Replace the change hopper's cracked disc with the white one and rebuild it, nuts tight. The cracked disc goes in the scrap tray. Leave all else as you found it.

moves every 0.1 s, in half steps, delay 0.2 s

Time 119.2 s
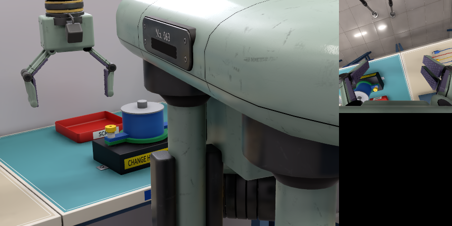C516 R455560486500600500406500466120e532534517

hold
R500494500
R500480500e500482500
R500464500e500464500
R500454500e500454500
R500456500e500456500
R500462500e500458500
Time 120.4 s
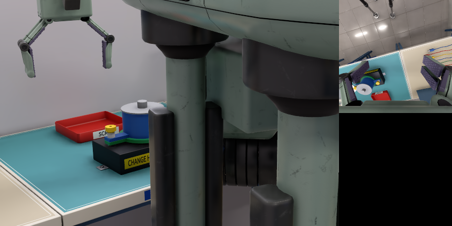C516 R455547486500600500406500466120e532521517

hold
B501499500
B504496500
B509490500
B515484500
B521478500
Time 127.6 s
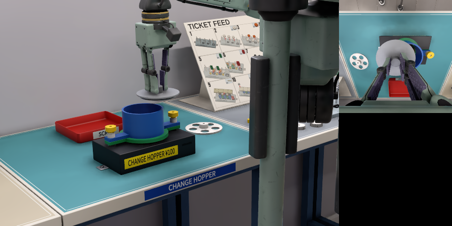C516 R496574578499600501419500442021e583538599

R596544537e609516459
R587566534e599520456
R569582528e577536466
R549596519e555556481
R532600512e534556489
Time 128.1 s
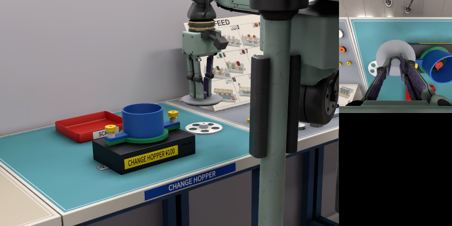C516 R521587588499600500419500442021e612545588

R517588507
R505566503
R503544499
R501528498
R500512500
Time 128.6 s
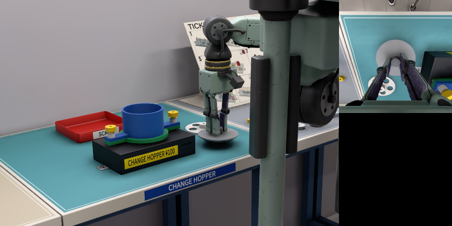C516 R527608590500600500419500442021e618555587

hold
hold
R500500500
R500500500500500500522
hold
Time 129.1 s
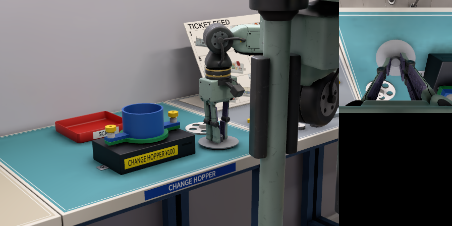C516 R528612590500600500419500442021e618557587

hold
hold
hold
hold
R500498500
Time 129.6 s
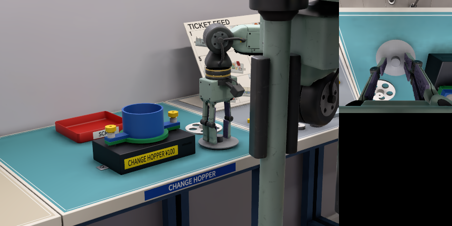C516 R528612590500600500419500442044e618557587

R500484500
R500470500500504500493
R498468499500526500500
R496472500500552500500
R491472499500578500500
R488470497500596500500
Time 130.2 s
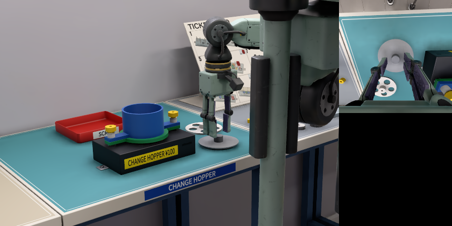C516 R527606590500600501412500453036e617552586

R481468496499602502500
R475466495499604502500
R469466494500606500500e469458505
R466468494500604500500e468474512
R466470494499606502500e466486515
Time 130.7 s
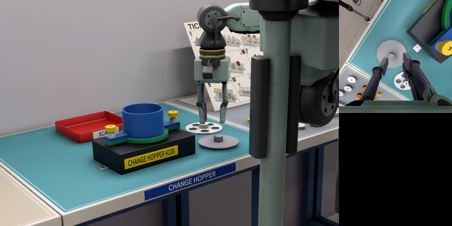C516 R522597589500600501409500541037e612538586

R465470493499606502500e465498521
R463472492500606500500e464492519
R465474493500604500500e463486513
R465472493502606501500e463494516
R463474492500606500500e463502520
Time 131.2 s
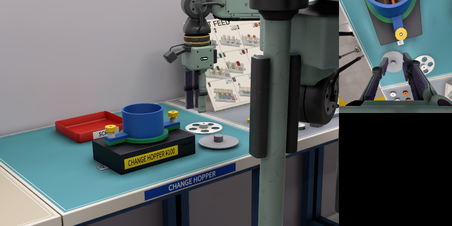C516 R513589588500600500483500599037e602534590

R465480493499606502500e463492513
R466484494500606500500e466492511
R471490495502606501500e470502513
R475498495502606501500e474498508
R480504498500604500500e481504510
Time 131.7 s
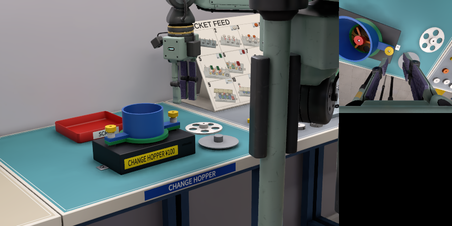C516 R503583586500600500573500568037e592534594

R483510497499604502500e484504507
R489514498499604502500e492510507
R495514497500602500500e497498501
R498514499500588500500e498508503
R500510500500566500500e501508503
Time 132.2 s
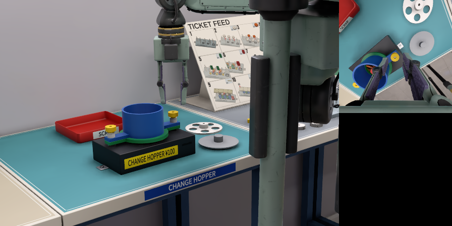C516 R499586585500600500597500477037e588534595

R500506500500538500500e500502500
R500502500
hold
hold
R500512500500526500500
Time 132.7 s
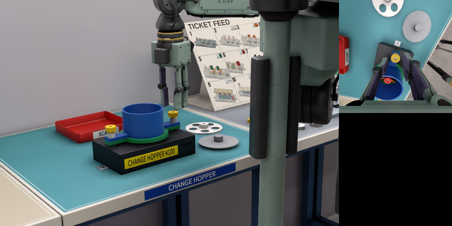C516 R499587585500600500580500439037e588535596

R500522500500552500500
R500526500500560500500
R500526500500558500463
R502518501500536500500
hold
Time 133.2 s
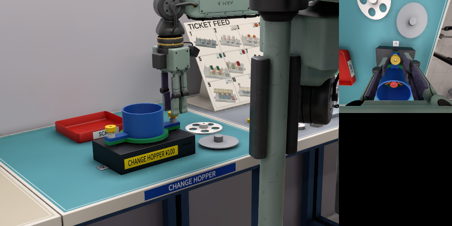C516 R499592585500600500553500415036e588531594

R500500500
hold
hold
hold
hold
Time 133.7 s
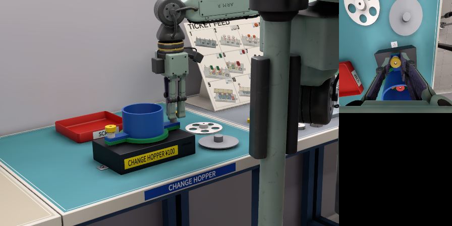C516 R499594585500600500544500410024e589530593

R500498500500492500500
R498498499500450500500e501528514
R498498499500406500500
R498498499499384502500
R500498500499380502500
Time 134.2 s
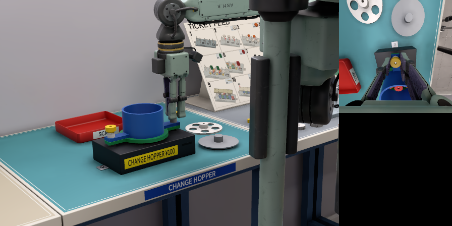C516 R499594585501600500565500424023e588535596

R501498498500380500500e495554520
R501498498500382500500
R501498498500382500500e496520507
R501498498500384500500e499508502
R501498498500382500500e499508502
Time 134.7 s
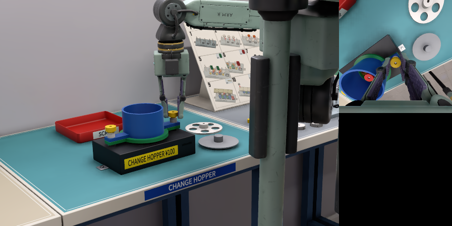C516 R499594585500600500597500525023e587547600

R500498500500382500500e500502500
R500498500500382500500e501496498
R502498501500382500500e501496498
R502498501501378498500e500496500
R502498501501378498500e500496500
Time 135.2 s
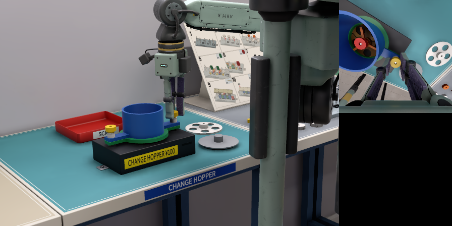C516 R499594585499600500522500598023e587547600

R502498501501384498500e498496499
R502498501501384498500e501494498
R502498501500382500500e501496498
R499498502500382500500e500498500
R499498502500382500500e496508502
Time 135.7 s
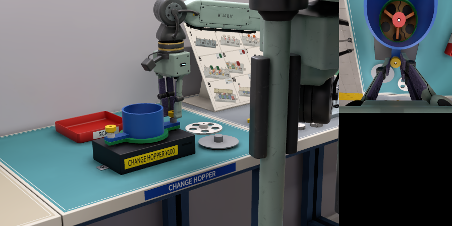C516 R499594585500600500421500561023e587547600

R499498502500384500500e497502501
R499498502500380500500e499504502
R499498502502384501500e501494498
R499498502502380501500e498498499
R499498502502380501500e502490497
